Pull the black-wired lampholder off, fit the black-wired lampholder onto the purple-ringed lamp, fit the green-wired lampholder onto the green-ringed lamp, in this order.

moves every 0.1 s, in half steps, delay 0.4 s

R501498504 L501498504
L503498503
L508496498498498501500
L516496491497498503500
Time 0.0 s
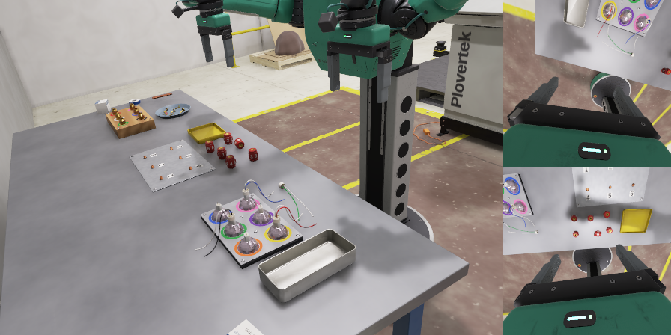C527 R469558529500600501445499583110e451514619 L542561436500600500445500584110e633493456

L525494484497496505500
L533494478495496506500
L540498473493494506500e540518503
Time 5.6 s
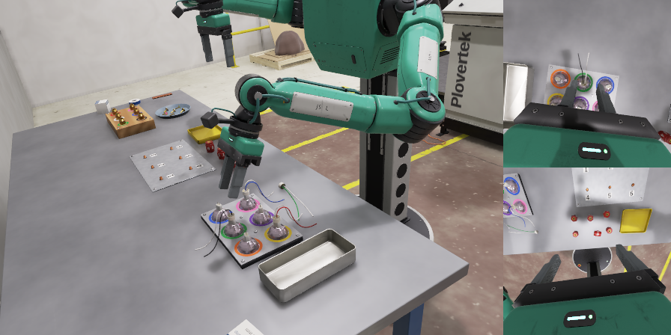C527 R468558529500600501445499583110e451514619 L470606429463591481453500589037e579584455

hold
hold
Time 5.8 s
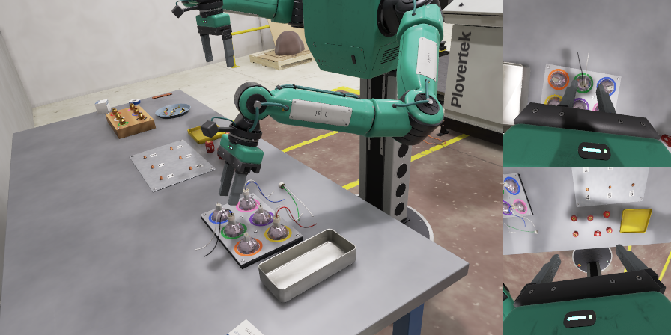C527 R469558529500600501445499583110e451514619 L470608428463591481453500588037e579584455

L502514499500500500496
L503530497
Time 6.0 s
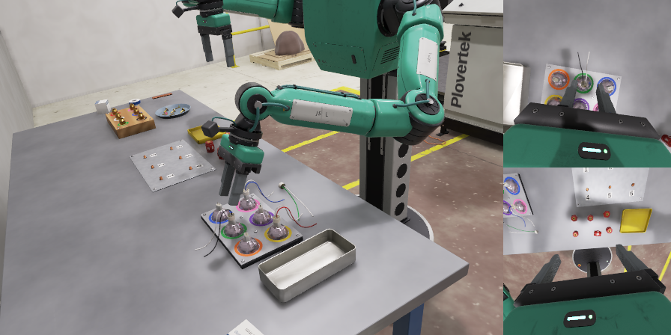C527 R469558529500600501445499583110e451514619 L470608428463591481453500588037e579584455

L503538497
L503538497
L502528501
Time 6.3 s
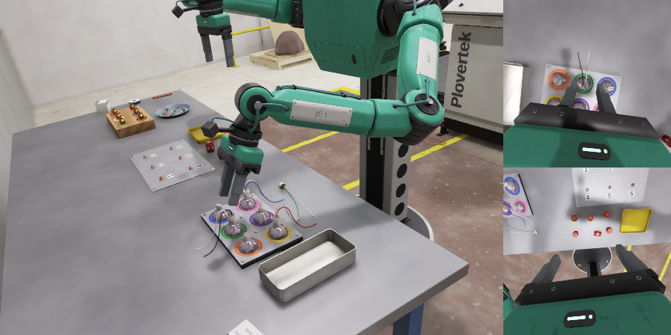C527 R469558529500600501445499583110e451514619 L470608428463591481453500588037e579585456

L503516503e498500501
hold
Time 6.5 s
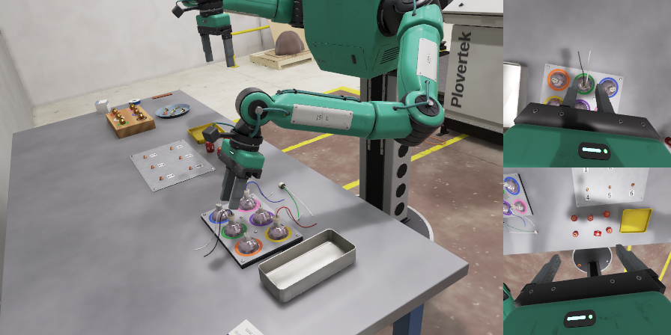C527 R469558529500600501445499583110e451514619 L470613428463591481453500588033e580586456

hold
hold
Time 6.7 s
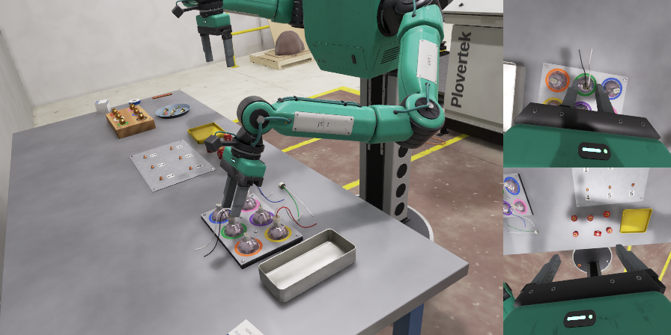C527 R469558529500600501445499583110e451514619 L471617427463591481453500588033e581588457

L501498502500500500466
hold
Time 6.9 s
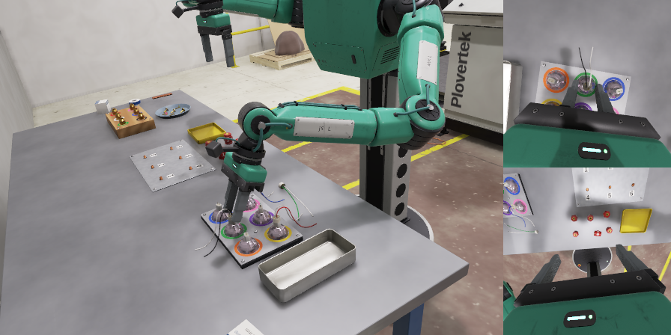C527 R469558529500600501445499583110e451514619 L471618427463591481453500588033e581588457

hold
hold
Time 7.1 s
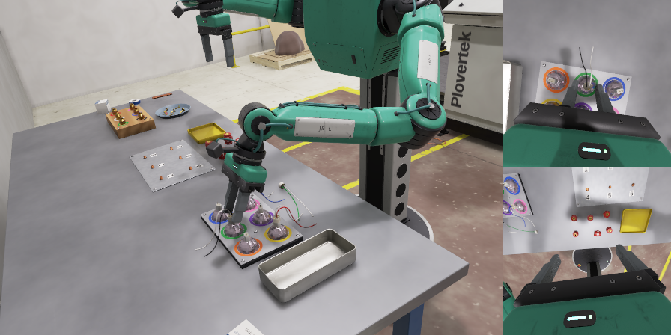C527 R469558529500600501445499583110e451514619 L471618427463591481453500588033e581587456

hold
hold
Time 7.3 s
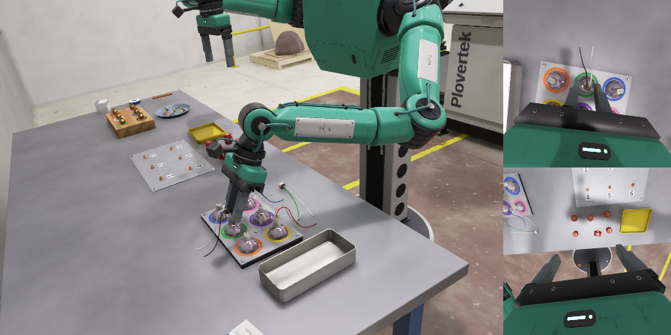C527 R469558529500600501445499583110e451514619 L471618427463591481453500588016e581587456

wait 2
L501490502
L501484502
L501468502
L501452502
L502446501
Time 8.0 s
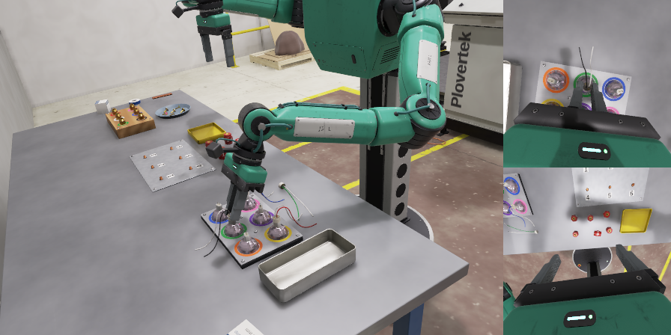C527 R469558529500600501445499583110e451514619 L471618427463591481453500588016e581587456

L501460504
L499476502
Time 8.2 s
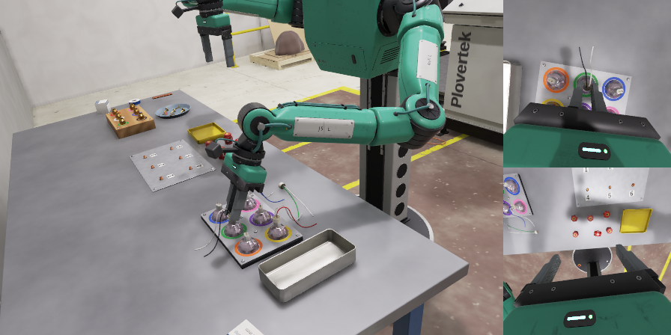C527 R468558529500600501445499583110e451514619 L471618427464591481453500588016e581586456

hold
hold
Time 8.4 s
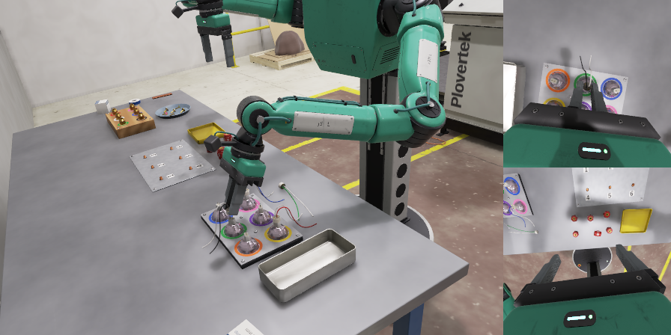C527 R469558529500600501445499583110e451514619 L471612427463591481453500588016e580584455

hold
hold
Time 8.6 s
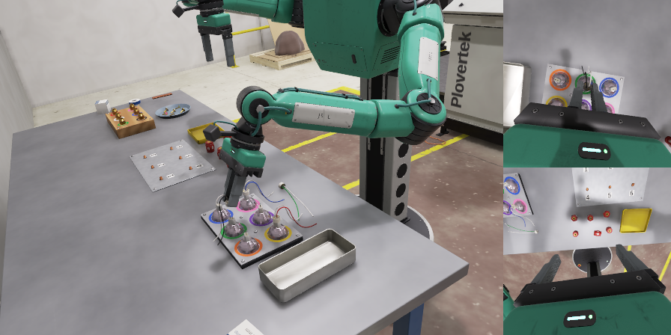C527 R469558529500600501445499583110e451514619 L471608427463591481453500588016e580583455

hold
hold
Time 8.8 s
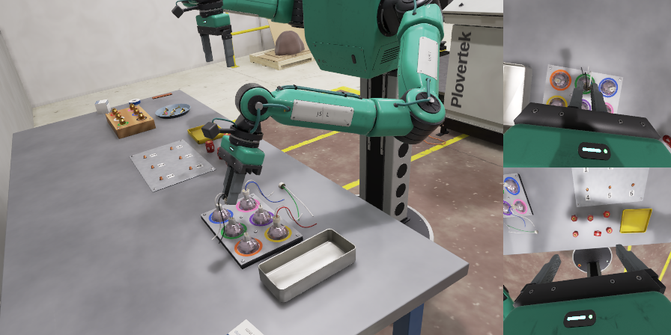C527 R468558529500600501445499583110e451514619 L471608427463591481453500588016e580583455

hold
hold
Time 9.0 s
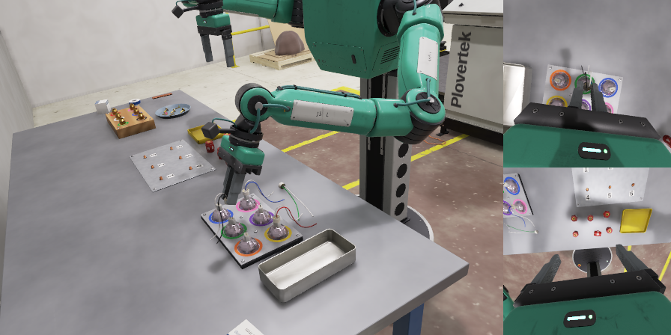C527 R469558529500600501445499583110e451514619 L471608427463591481453500588016e580583455

hold
hold
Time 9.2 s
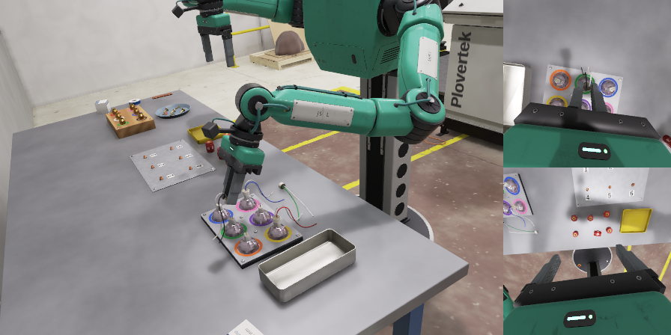C527 R469558529500600501445499583110e451514619 L471608427463591481453500588016e580583455

hold
hold
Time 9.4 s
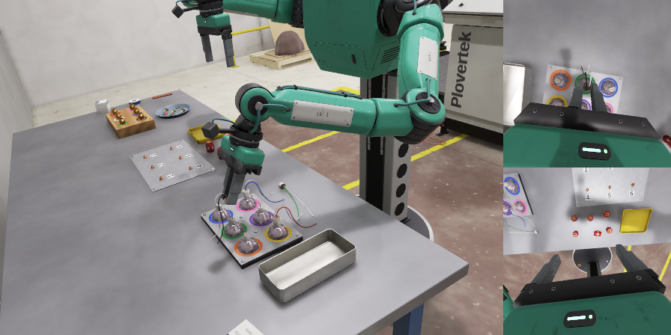C527 R469558529500600501445499583110e451514619 L471608427463591481453500588016e580583455

L501494502500494500500
L502490501500486500500
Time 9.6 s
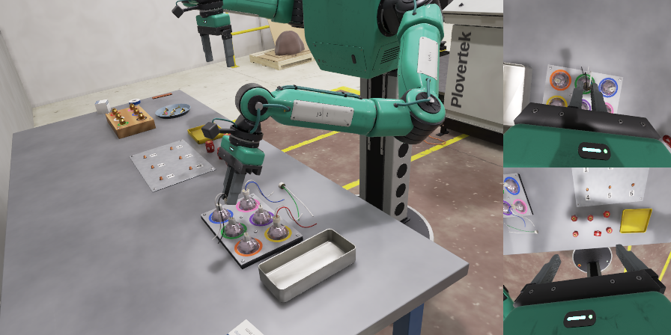C527 R469558529500600501445499583110e451514619 L471608427463591481453500588016e580583455

L503486503498476501500
L504484505498468501500
L506486507500466500500
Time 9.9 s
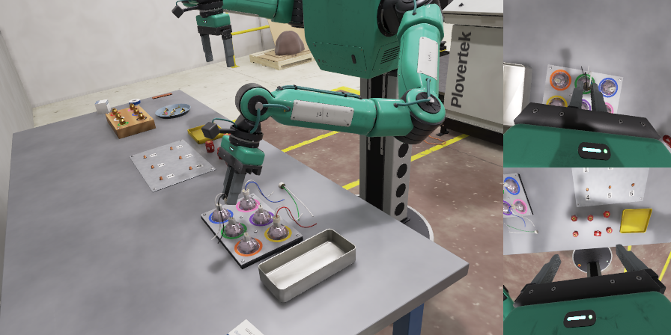C527 R469558529500600501445499583110e451514619 L471608427463591481453500588016e580583455

L511488507500466500500
L513490509499464498500
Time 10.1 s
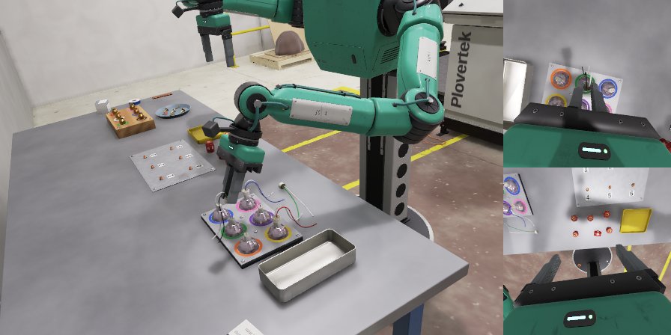C527 R469558529500600501445499583110e451514619 L471607427464591478447500585016e579583455

L513492509499464498500
L513492509500464500500
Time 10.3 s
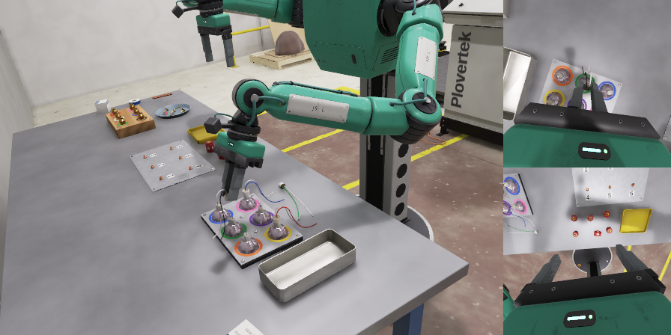C527 R469558529500600501445499583110e451514619 L471605427468591472434500575016e577583456

L513494509500464500500
L515496510500464500500
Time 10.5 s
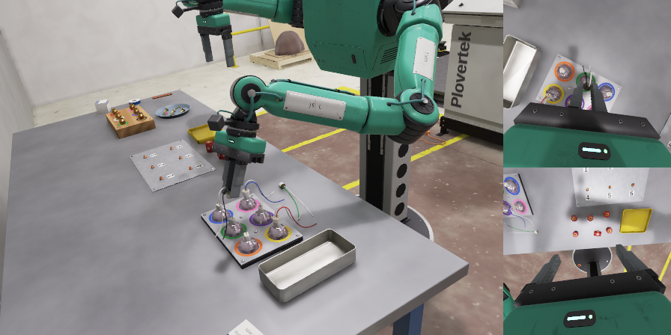C527 R469558529500600501445499583110e451514619 L473604428473591468424500565016e576584457

L515496510498464501500
L515496510498464501500e481498508
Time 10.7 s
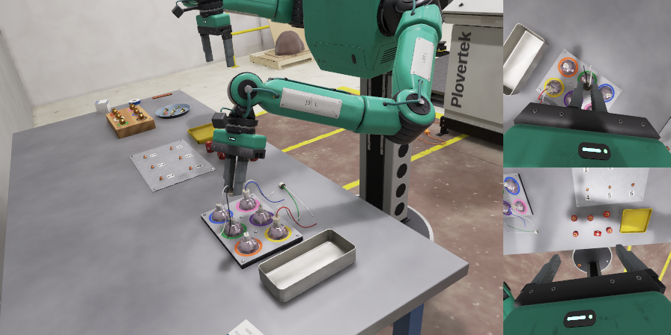C527 R469558529500600501445499583110e451514619 L474604429477591465416500554016e575584458

L515496510500464500500
L515496508500464500500
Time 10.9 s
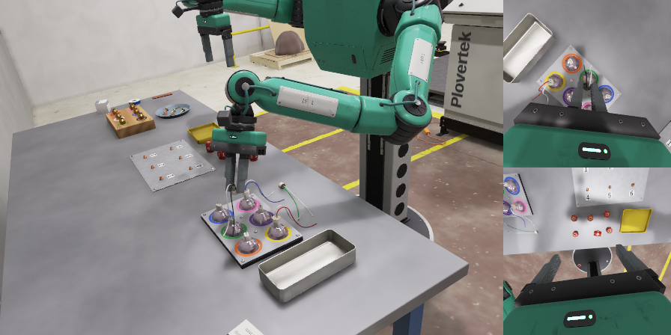C527 R469558529500600501445499583110e451514619 L475604429481591463411500545016e574584458

L515498508499464498500
L515500510499464498500
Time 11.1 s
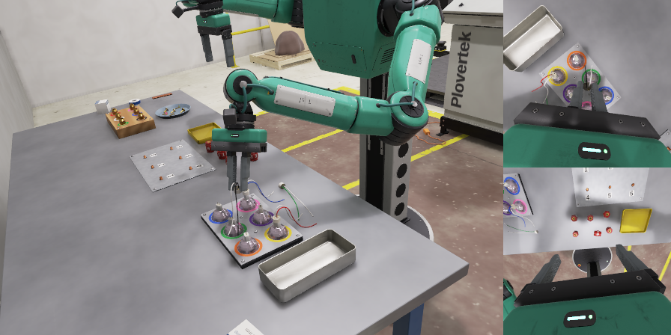C527 R469558529500600501445499583110e451514619 L477603430486591460405500532016e572585459

L515500510500464500500
L515500510500464500500
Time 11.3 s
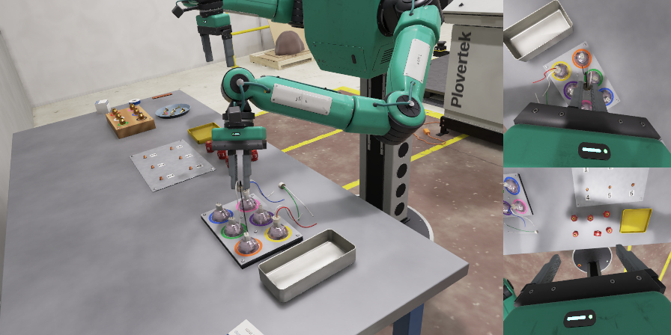C527 R469558529500600501445499583110e451514619 L478603431492591459402500518016e571585460

L515500510500464500500e480496510
L515502508500464500500e487484500
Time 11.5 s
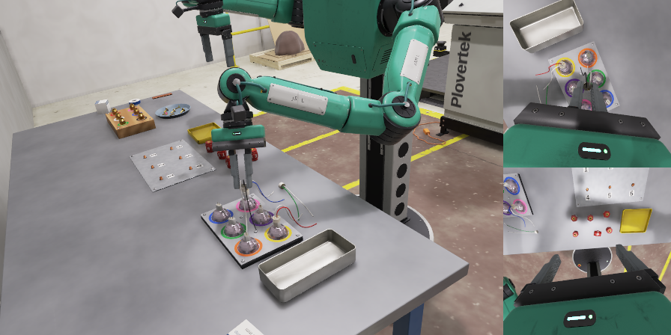C527 R468558529500600501445499583110e451514619 L480603432500591458400500501016e568586462

L513502509500464500500e495462483
L513504509500466500500e497450476
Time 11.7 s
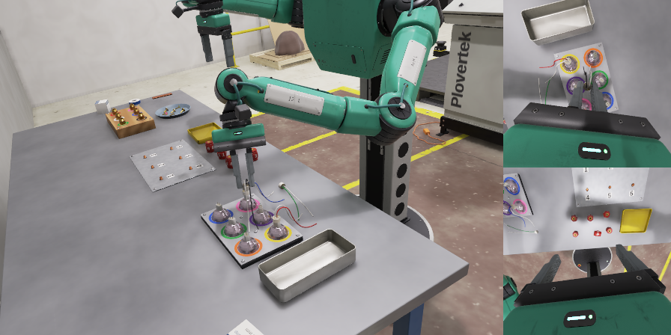C527 R469558529500600501445499583110e451514619 L482604433506591458401500487016e566586463

L514506506500464500500e496452480
L512508507502464499500e490458488
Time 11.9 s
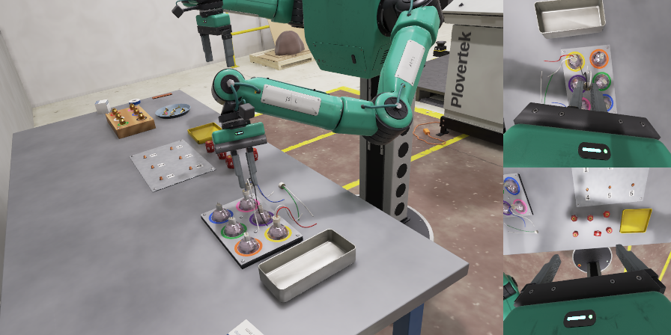C527 R468558529500600501445499583110e451514619 L483604434511591459404500473016e565585463

L511508507502464499500e489464493
L508508506501464502500e487472498
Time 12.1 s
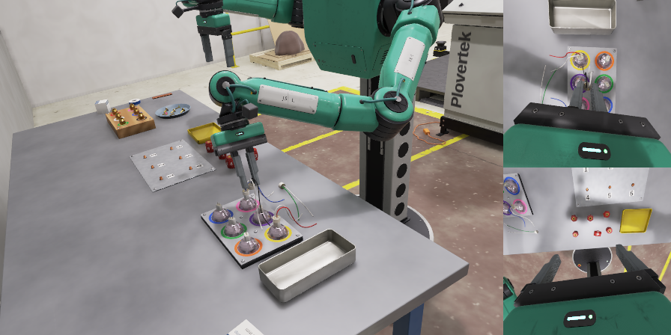C527 R468558529500600501445499583110e451514619 L484605434516590460407500463016e565583462

L507510504501464502500e486480502
L506512505500464500500e481482506
